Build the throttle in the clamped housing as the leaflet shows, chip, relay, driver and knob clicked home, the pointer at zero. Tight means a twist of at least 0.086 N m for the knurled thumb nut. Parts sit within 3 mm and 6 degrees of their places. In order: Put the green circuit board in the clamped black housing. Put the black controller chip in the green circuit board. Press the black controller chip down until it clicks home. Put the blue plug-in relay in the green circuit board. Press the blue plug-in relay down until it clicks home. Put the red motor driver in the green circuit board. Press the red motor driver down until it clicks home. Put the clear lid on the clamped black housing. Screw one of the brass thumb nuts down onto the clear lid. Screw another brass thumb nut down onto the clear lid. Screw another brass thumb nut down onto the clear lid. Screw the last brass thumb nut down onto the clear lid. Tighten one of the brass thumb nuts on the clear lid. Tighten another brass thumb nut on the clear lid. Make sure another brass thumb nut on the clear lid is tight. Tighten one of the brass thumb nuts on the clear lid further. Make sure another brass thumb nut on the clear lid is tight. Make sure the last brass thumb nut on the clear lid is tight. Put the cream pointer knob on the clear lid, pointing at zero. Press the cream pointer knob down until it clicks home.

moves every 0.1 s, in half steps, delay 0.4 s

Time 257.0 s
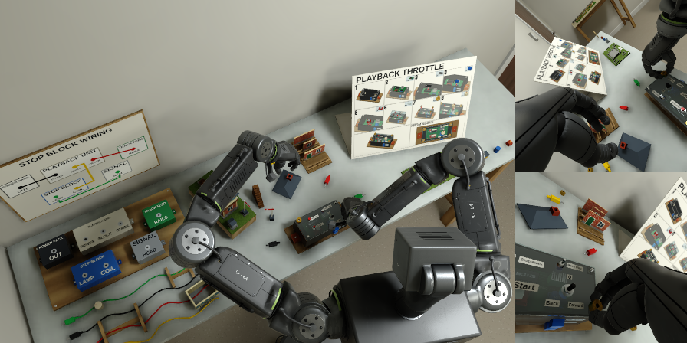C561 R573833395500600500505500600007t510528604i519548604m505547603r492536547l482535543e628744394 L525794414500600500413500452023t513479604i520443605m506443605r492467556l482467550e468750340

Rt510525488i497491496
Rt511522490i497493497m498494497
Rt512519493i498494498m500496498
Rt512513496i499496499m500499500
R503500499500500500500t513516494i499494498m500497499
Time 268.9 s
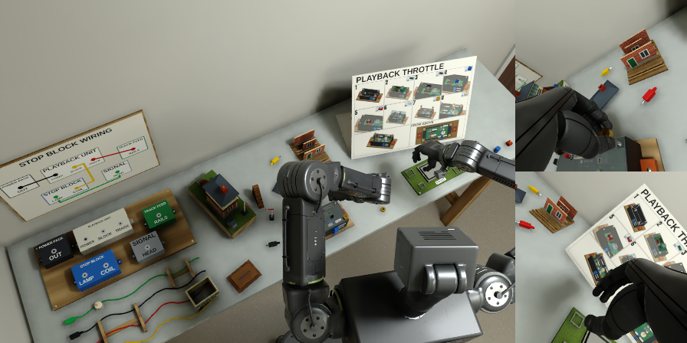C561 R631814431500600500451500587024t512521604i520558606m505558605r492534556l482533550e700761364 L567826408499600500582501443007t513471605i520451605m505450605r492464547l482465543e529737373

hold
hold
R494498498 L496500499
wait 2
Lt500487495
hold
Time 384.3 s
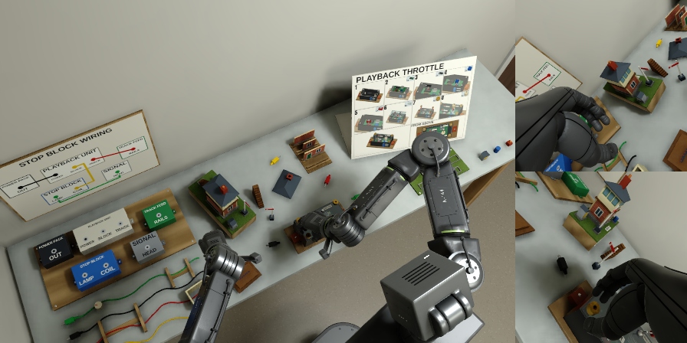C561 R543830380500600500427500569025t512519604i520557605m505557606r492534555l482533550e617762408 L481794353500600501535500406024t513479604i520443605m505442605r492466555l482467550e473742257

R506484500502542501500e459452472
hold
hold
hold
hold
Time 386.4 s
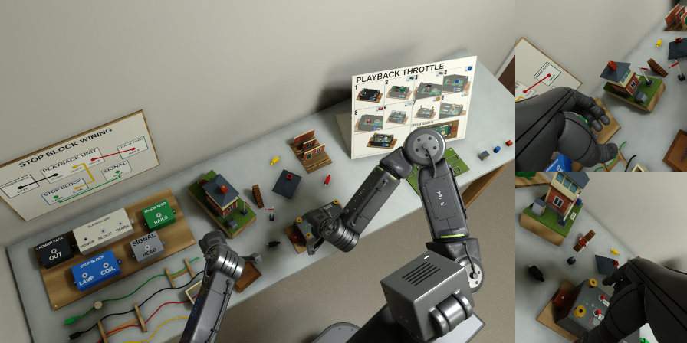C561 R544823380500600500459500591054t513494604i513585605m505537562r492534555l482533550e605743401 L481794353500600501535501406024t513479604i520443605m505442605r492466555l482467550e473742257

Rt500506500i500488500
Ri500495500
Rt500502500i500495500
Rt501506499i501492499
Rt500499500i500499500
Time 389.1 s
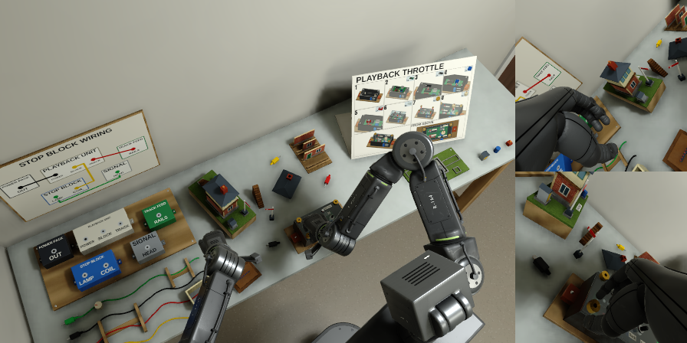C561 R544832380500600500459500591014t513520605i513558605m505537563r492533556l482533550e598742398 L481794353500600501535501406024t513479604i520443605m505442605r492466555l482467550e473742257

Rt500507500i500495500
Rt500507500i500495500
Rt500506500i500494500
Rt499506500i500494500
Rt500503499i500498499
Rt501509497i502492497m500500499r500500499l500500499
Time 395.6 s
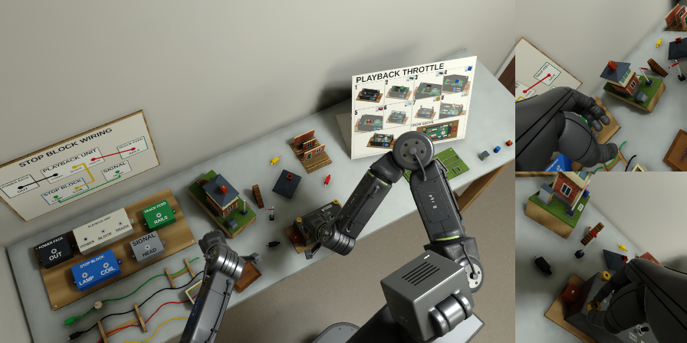C561 R544832380500600499458501591003t512528604i514551605m505537561r492533554l482533549e598742398 L481794353500600501535500406024t513479604i520443605m505442605r492466555l482467550e473742257

hold
Rm500500498r500500498l500501498
hold
hold
Rm500500498r499501499l500501499
hold
hold
Rt504517494m500501499r500501499
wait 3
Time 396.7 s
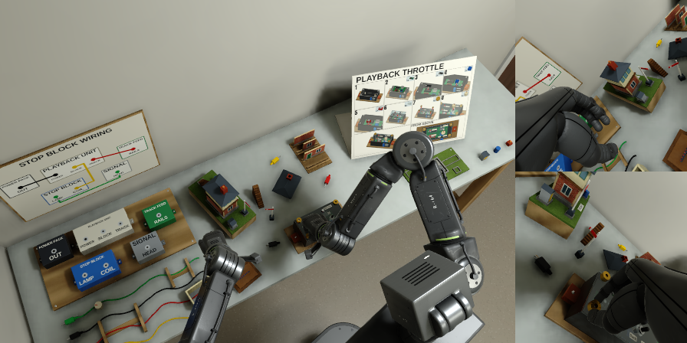C561 R544832379500600499458501591003t512528604i513551605m506537553r491534548l482535543e598742398 L481794353500600501535501406024t513479604i520443605m505442605r492466555l482467550e473742257

Rt502515495i503485495m500500501r500500501
Rt500500499i500500499l500500501
Rt499495500i500505500m500500502r500499502l500499502
Rt497496500i503504500m500500502r500499502
Rt493499500i507501500m500500502r500500502
Rt490504500i509497500m500500502l501500501
Rt491506500i508495500r500500501l501500501
Rt498508500i503493499r500500501l500500501
Rt507512499i496488497m500500501r500500501l500500501
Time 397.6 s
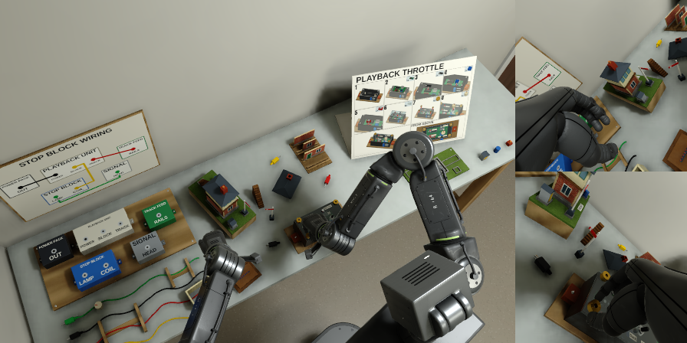C561 R544832379500600499458501591009t511525604i514554605m506538555r492534550l482534545e598742398 L481794353500600501535501406024t513479604i520443605m505442605r492466555l482467550e473742257

Rt513516496i493483494r500500501
Rt515510498i494487496
Ri495488495m500500501r500500501l500500501
Rt514510497
Rt514512496
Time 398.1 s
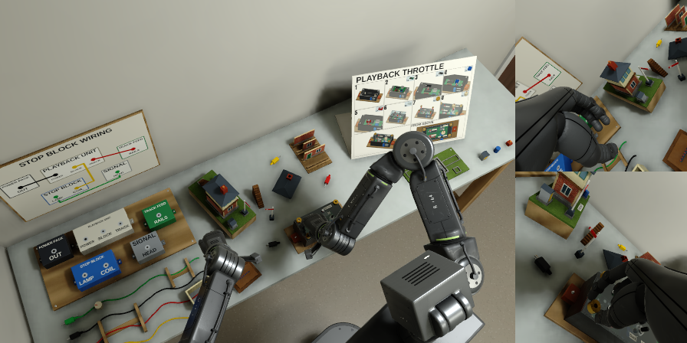C561 R544832379500600499458501591000t503533604i523547604m506538557r492534552l482534546e598742398 L481794353500600501535501406024t513479604i520443605m505442605r492466555l482467550e473742257

Rt514513495
Rt514514494i497486493
Rt514515494i497485493
hold
Rt514516494
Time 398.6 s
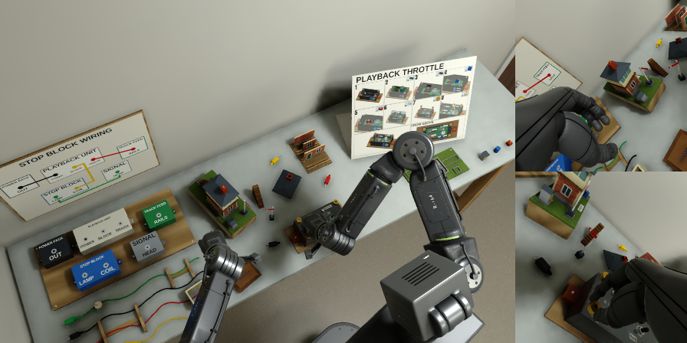C561 R543832379500600499458501591000t505532604i519548606m506538558r492534553l482534547e598742398 L481794353500600501535501406024t513479604i520443605m505442605r492466555l482467550e473742257

Rt504497501i498501500
Rt502494501i499504500
Rt501493500i500505499
Rt500496500i502503499
Rt497499500i505501500
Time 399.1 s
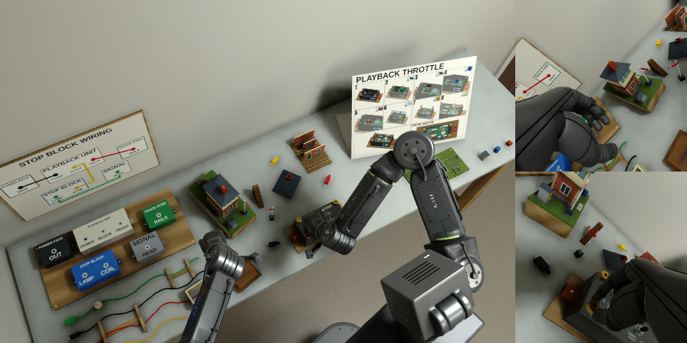C561 R544832380500600499458501591000t507532604i517549605m506538558r492534553l482534547e599742398 L481794353500600500535500406024t513479604i520443605m505442605r492466555l482467550e473742257

Rt494503500i507498500
Rt493505500i507495500
Rt496506500i503494500
Rt504509499i497490498
Rt511514497i493485495
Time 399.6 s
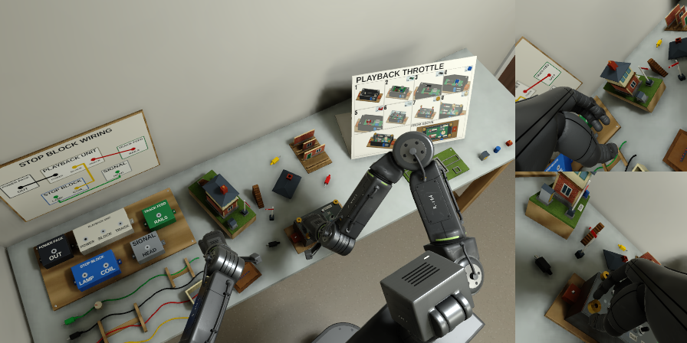C561 R544832379500600499458501591008t508525604i517554605m506538558r492534553l482534547e598742398 L481794352500600501535501406024t513479604i520443605m505442605r492466555l482467550e473742257

Rt514516496i494484493
Rt515510498i496488496
Ri494488495
Rt513510497i492487494
Ri495487494
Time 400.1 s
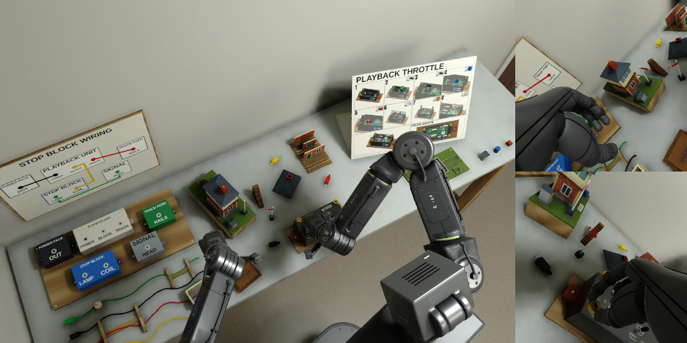C561 R544832379500600499458501591000t504533604i522547605m506538558r492534553l482534547e598742398 L481794353500600501535501406024t513479604i520443605m505442605r492466555l482467550e473742257

Ri498488494
Rt514514496
Rt514514495i497487494
hold
hold
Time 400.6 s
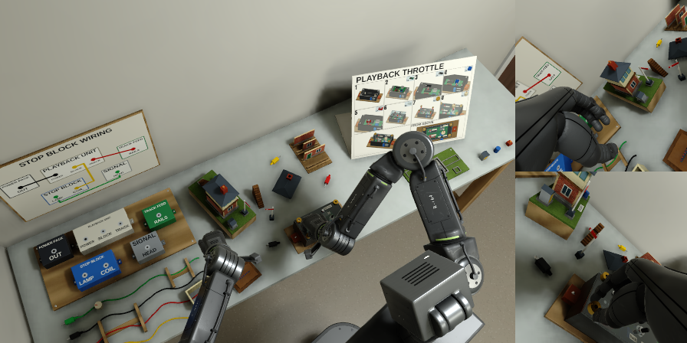C561 R543832379500600499458501591000t505531605i518548606m506538558r492534553l482534547e598742398 L481794353500600501535501406024t513479604i520443605m505442605r492466555l482467550e473742257

Rt500498500i501501500
Rt498496500i503504500
Ri503504500
Rt498498500i503502500
Rt497500500i503499500
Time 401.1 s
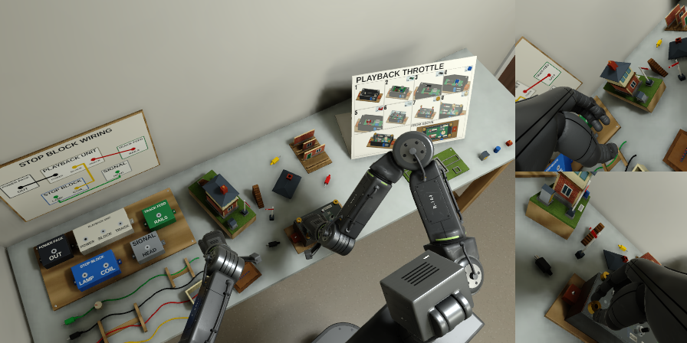C561 R543832379500600499458501591000t505531604i518549605m506538558r492534553l482534547e598742398 L480794353500600501535501406024t513479604i520443605m505442605r492466555l482467550e473742257

Rt497502500i503497500
Rt498503500i502497499
Rt503506500i498494499
Rt510512498i495488496
Rt514516496i493484494
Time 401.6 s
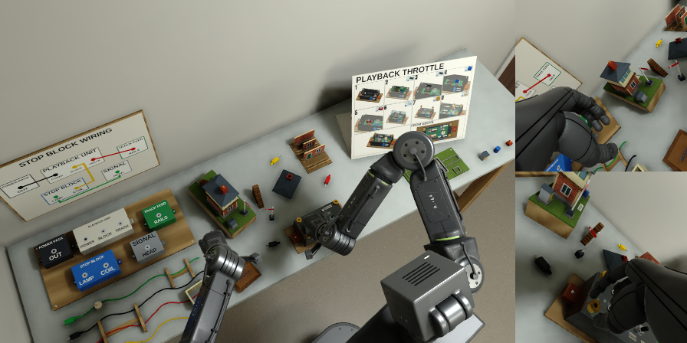C561 R544832379500600499458501591005t502528604i522552605m506538558r492534553l482534547e598742398 L481794353500600501535501406024t513479604i520443605m505442605r492466555l482467550e473742257

Rt515510498i495488495
Ri496488496
Ri497489496
Ri496488495
Ri497488495
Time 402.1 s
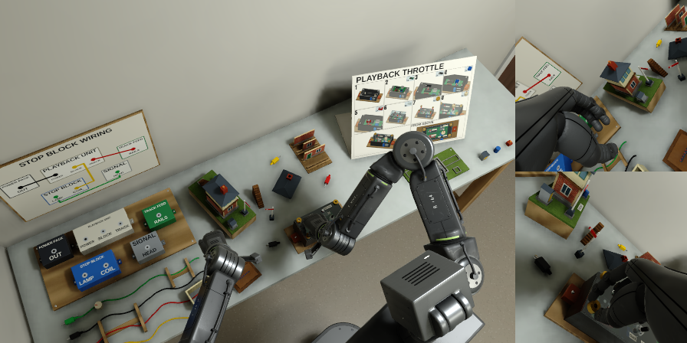C561 R544832379500600499458501591000t504533604i521547605m506538558r492534553l482534547e598742398 L481794353500600501535501406024t513479604i520443605m505442605r492466555l482467550e473742257

Ri498489495
hold
Ri497488495
hold
Rt510515496i497485494
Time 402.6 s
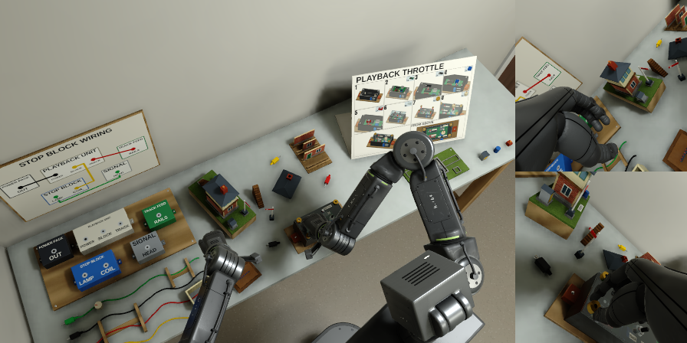C561 R544832379500600499458501591000t505532605i520548606m506538558r492534553l482534547e598742398 L481794353500600501535501406024t513479604i520443605m505442605r492466555l482467550e473742257

Rt504508498i500492497
Rt497499499i504500499
Rt496497500i504502500
Rt499495500i501504500
Rt504494500i496506500
Rt509494500i492505500
Rt509496500i491504500
Rt499500500i500499500
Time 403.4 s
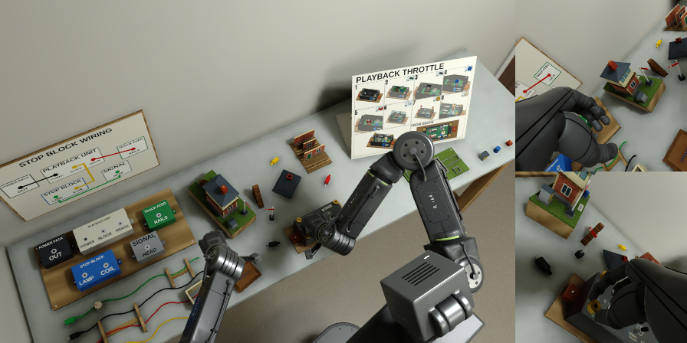C561 R544832379500600499458501591000t503532604i522548605m506538558r492534553l482534547e598742398 L481794353500600501535501406024t513479604i520443605m505442605r492466555l482467550e473742257

Rt503499500i498500500m500499504r500500502l500500501
Ri497500500l500499503
hold
R503498499502500501500r500500501l500500501
Rl501500500
